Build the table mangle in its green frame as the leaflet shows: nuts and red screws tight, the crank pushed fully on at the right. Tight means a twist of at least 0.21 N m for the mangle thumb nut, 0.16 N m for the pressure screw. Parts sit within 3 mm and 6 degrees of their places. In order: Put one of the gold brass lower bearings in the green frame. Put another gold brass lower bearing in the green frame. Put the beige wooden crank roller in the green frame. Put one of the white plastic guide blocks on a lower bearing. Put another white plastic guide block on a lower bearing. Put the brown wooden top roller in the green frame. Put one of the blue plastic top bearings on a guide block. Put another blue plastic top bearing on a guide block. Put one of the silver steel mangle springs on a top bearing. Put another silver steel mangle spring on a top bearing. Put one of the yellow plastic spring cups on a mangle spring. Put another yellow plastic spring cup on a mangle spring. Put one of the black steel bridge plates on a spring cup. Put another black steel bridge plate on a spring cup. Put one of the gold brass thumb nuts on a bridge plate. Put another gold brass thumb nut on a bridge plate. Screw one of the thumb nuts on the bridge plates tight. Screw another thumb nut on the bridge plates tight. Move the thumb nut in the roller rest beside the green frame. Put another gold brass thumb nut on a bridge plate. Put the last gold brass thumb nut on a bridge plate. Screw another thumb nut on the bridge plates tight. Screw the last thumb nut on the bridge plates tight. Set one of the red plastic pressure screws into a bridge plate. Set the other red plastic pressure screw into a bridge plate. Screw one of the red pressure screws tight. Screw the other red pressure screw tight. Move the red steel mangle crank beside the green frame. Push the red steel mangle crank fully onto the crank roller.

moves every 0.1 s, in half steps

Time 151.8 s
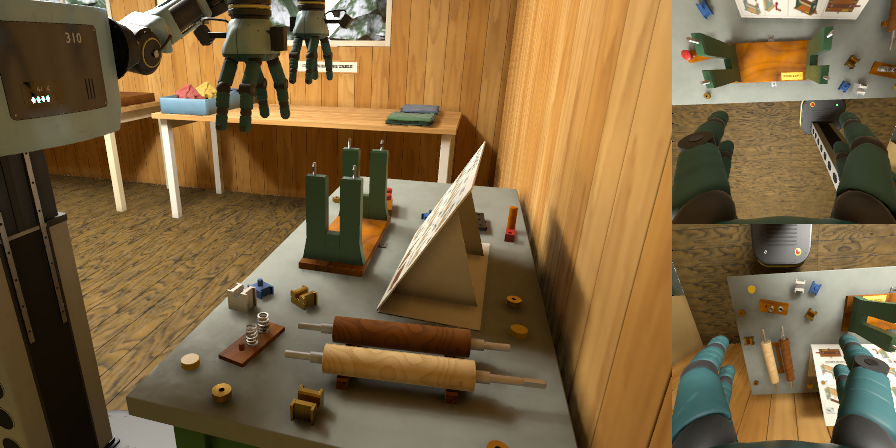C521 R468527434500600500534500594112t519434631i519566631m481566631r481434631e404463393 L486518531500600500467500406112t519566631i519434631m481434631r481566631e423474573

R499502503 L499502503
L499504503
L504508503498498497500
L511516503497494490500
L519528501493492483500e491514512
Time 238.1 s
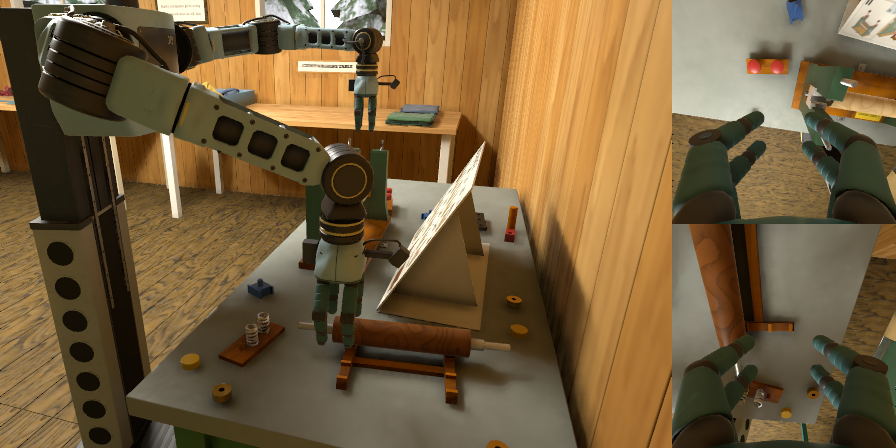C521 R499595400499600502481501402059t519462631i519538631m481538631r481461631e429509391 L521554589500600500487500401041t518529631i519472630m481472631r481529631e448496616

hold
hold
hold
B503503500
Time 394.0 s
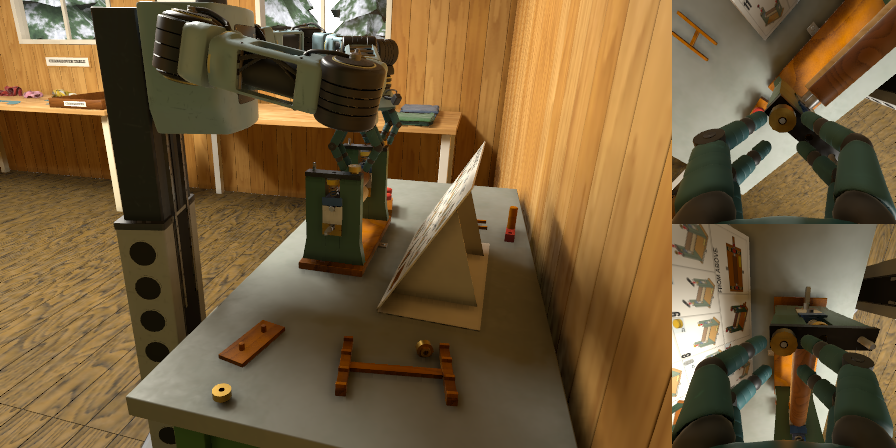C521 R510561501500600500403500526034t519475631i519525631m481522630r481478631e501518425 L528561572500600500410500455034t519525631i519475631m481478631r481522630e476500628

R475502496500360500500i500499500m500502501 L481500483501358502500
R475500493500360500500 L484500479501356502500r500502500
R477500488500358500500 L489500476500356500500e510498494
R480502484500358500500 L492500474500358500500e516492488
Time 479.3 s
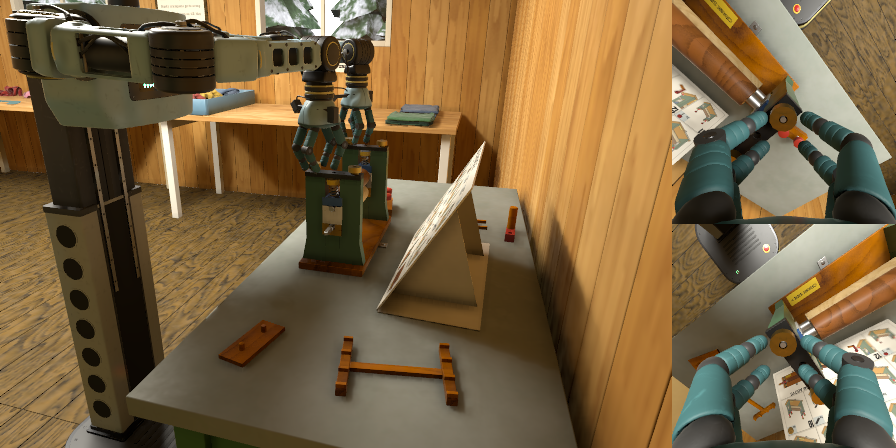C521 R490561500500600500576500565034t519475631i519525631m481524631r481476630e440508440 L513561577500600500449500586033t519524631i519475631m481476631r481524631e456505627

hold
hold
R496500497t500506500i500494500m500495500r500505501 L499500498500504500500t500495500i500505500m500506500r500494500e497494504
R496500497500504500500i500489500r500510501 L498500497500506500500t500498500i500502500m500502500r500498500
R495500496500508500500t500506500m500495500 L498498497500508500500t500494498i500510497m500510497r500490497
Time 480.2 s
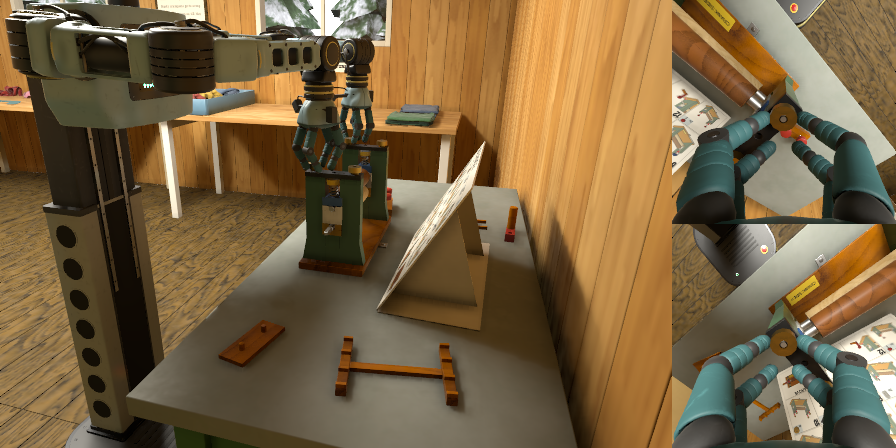C521 R490561499500600500580500559025t519479632i519521632m481517631r481485631e439508439 L513561577500600500455500589025t519520631i519478631m481484631r481516631e456505627

R482500492502598499500t500515494i500477491m500483492r500519491e500510500 L501500481500600500500t500493497i500512496m500510496r500490496
R477500492502632499500t500518493i500472487m500478489r500523488e499512498 L498500476502634499500t500486495i500521492m500518492r500482492
R474500494502646499500m500484492e500512500 L494500473502648499500t500485494i500524490m500521490r500479490
R472500500500650500500r500513493e499512503 L489498476500652500500m500515493r500486493
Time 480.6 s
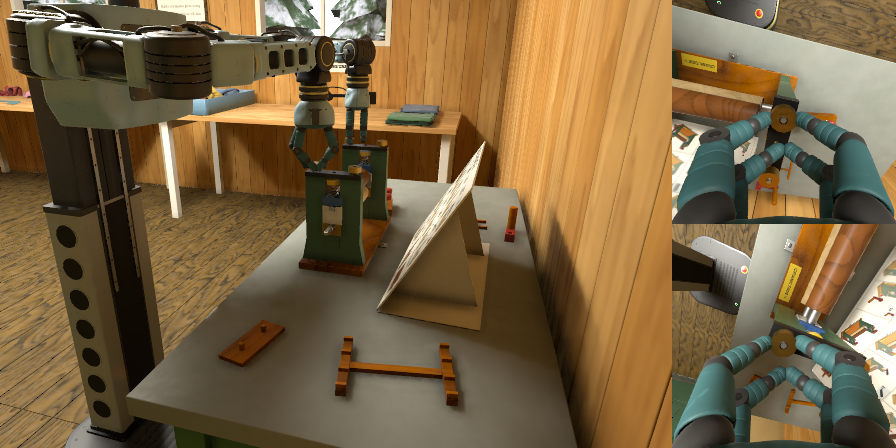C521 R487561499500600500600500498020t518482631i519518631m481508627r481497627e438510437 L514561574500600500520500598020t519518630i519481630m481494627r481506627e458505625

R472500504501652502500e502510508 L485498477500652500500t500485495i500524490m500512494r500488494
R475500509501652502500 L480498481500652500500
R478500515501652502500 L476498486500652500500
R482500517500652500500 L474500490500652500500
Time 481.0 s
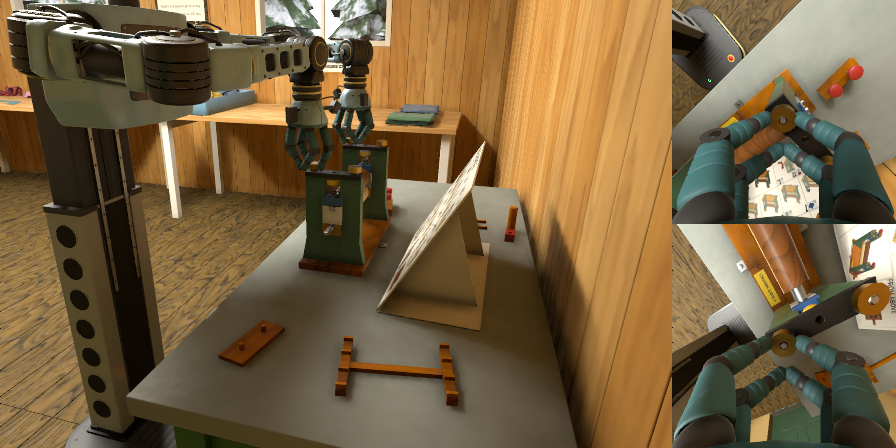C521 R484561500500600500562500421020t518482631i519518631m481508627r481497627e438511436 L511561571500600500589500546020t519517630i519481630m481495627r481506627e458505625

R487500521502652499500 L472500495500652500500e487494514
R492500523502652499500 L471500502500652500500
R497500523502652499500 L473498509500652500500
R501500522503652501500 L475500512500652500500
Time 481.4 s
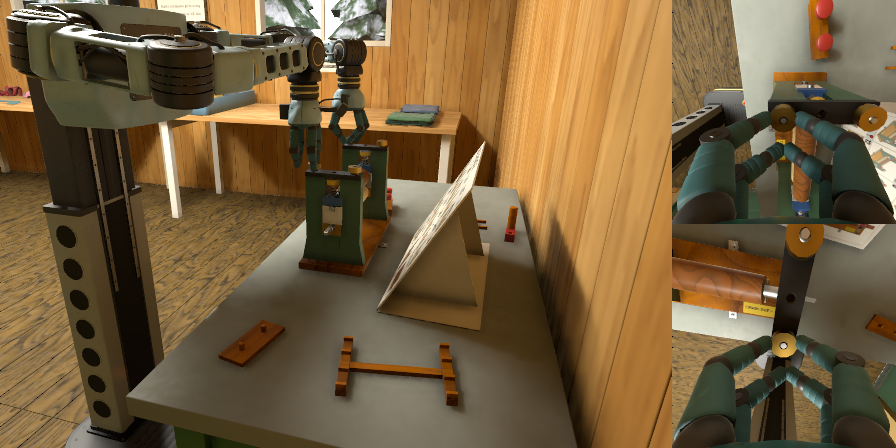C521 R483561503501600500489500401020t518482631i519518631m481508627r481497627e439513439 L508561570500600500595500470020t519517630i519481630m481495627r481506627e456504626

R506500522501652502500 L479500516500652500500
R510500517501650502500 L484500520502652499500
R515500514500650500500e509512541 L488500523502652499500
R517500509502650499500 L493500525500652500500
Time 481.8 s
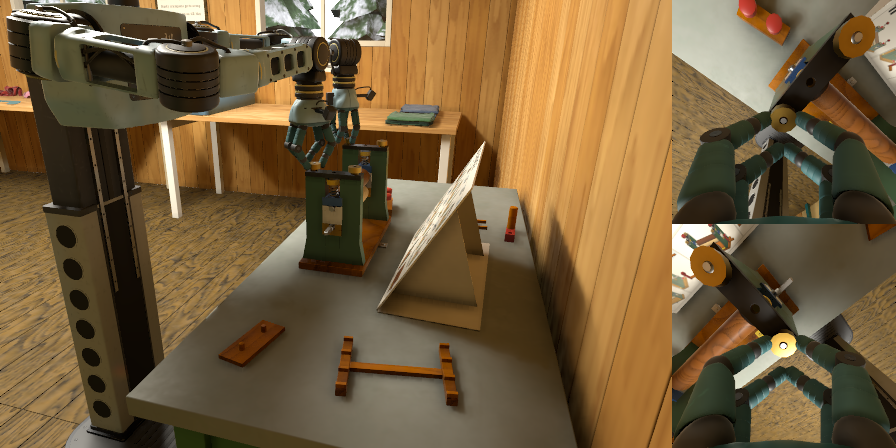C521 R485561507500600500411500455020t519482631i519518631m481508627r481497627e440514443 L505561573500600500526500403020t519517630i519481630m481495627r481506627e453505629

R519500505502652499500 L500500525500652500500
R521500500502652499500 L507500524500652500500
R519500494500652500500 L510500522500652500500
R517500490500652500500 L514500517500652500500
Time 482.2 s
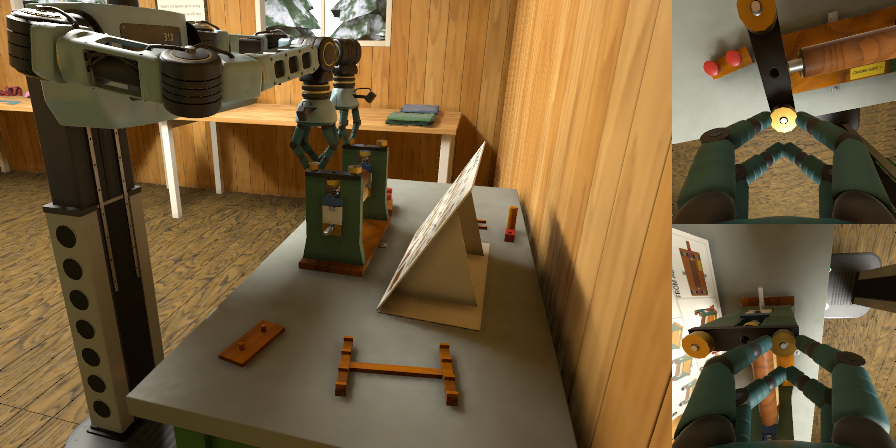C521 R489561507500600500409500541020t518482631i519518631m481508627r481497627e440516446 L505561578500600500441500419020t519518630i519481630m481495627r481506627e451505631

R514500485500652500500 L519500513502652499500e501496502
R512500480502652499500 L521500509502652499500e505494497
R506500478502652499500 L523498503502652499500
R502500476502652499500 L523500496500652500500
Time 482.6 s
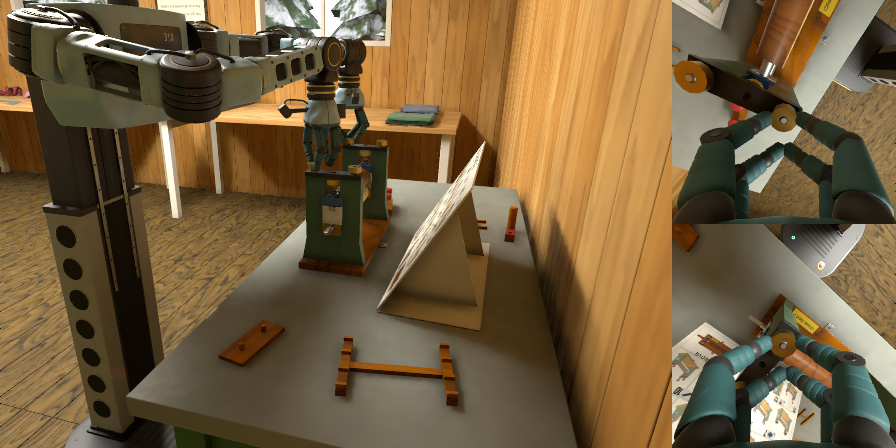C521 R491561504500600500475500597020t518482631i519518631m481508627r481497627e440518446 L509561580500600500400500495020t519518630i519482630m481495627r481506627e452504630

R498500476500644500500 L521500493500646500500
R497500483500602500500 L514500492500604500500
R497500490500554500500
hold
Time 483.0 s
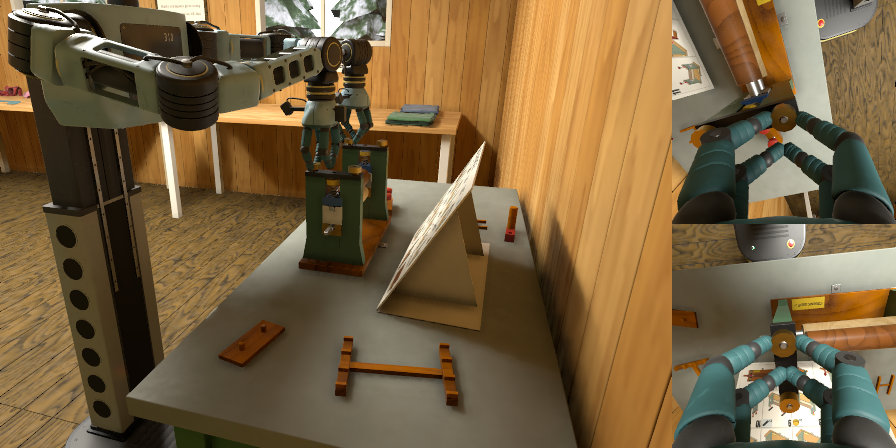C521 R491561501500600500539500592020t518482631i519518631m481508627r481497627e439521445 L512561579500600500418500558020t519518630i519481630m481495627r481506627e454505628

L499500498500504500500t500487495i500520492m500509496r500491496
Lt500492497i500512496m500502499r500498499
Lt500494498i500510497m500500501r500500501
hold
Rt500508497i500486495m500493497r500506497 L497500499t500497499i500505499m500501500r500499500
R499500498500496500500t500499500i500499500m500500499r500500499 L497500499500496500500t500499500i500501500m500501499r500499499
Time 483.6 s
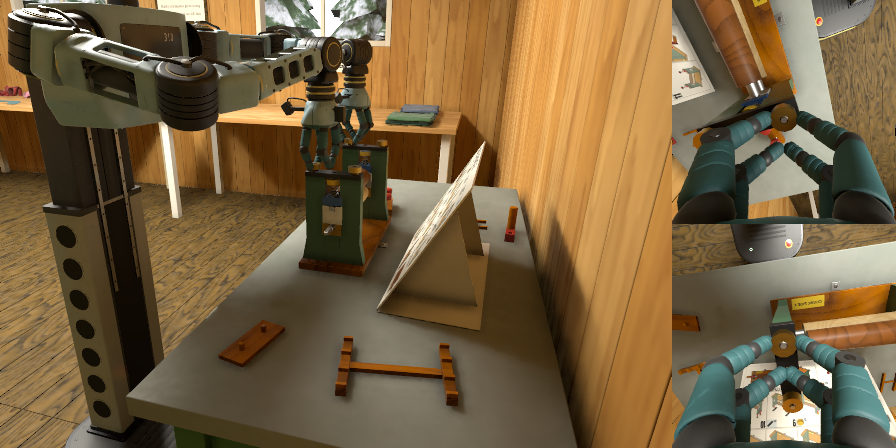C521 R491561501500600500541500591020t518482631i519518631m481508627r481497627e439521445 L512561579500600500419500559021t519518630i519481631m481493628r481507628e455505628

R501500502500470500500t500498500i500502500m500502500r500498500e507498521 L494500501500470500500t500502500i500498500m500499499r500501499
R500500509500426500500t500496500i500504500m500504500r500496500 L486500503500430500500t500504500i500496500m500496500r500504500
R500500516500386500500t500494500i500506500m500509502r500487502 L481500504502392499500t500506500i500494500m500489501r500511501
R496500521500366500500t500494500i500506499m500511502r500485503 L476500502502372499500t500506500i500494499m500487502r500513502
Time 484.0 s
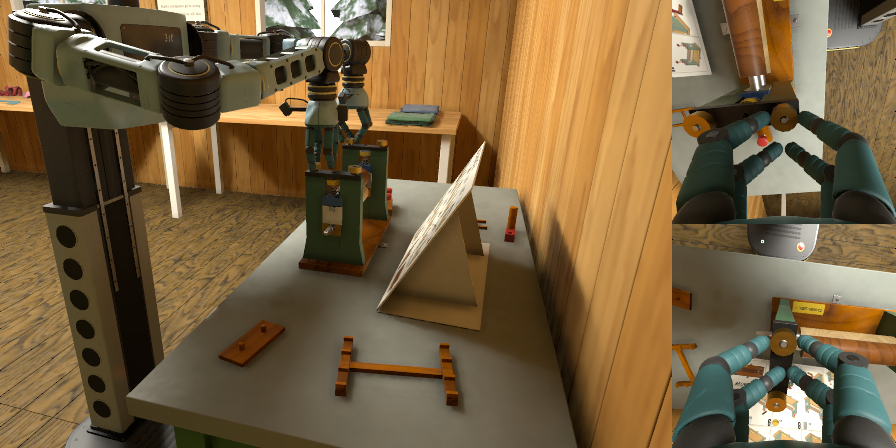C521 R492561503500600500508500600029t519477631i519522631m481512628r481492627e440520446 L511561579500600500405500530029t519522631i519477631m481490628r481511628e453505629

R491500521500358500500t500497500i500503500m500511503r500485503 L474500499500366500500t500503501i500498500m500488503r500512503e485496513
R487500519499358498500t500501500m500508502r500490502 L475500496499364498500t499500500m500491502r500508502e485494513
R483500514499358498500r500494501 L476498490499362498500r500505501
R480500514500358500500i500499500m500503501 L480500486500362500500r500503501
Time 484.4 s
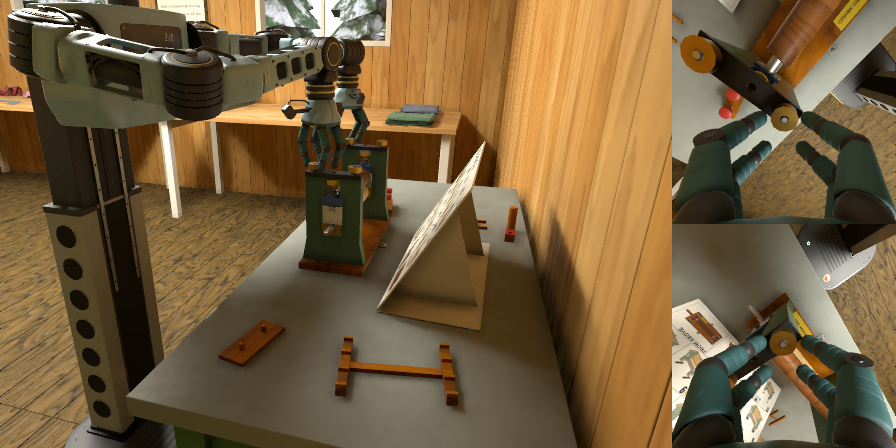C521 R491561506500600500432500573034t519475631i519525631m481522631r481478630e440517447 L507561579501600500412501453034t519525631i519475631m481478631r481522630e451504631

R477500508500358500500r500498501 L483500482500364500500
R475502505500358500500 L486500480500364500500
R475502500500358500500m500501500 L490500478500364500500r500501500
R475500496500358500500 L492500477500364500500
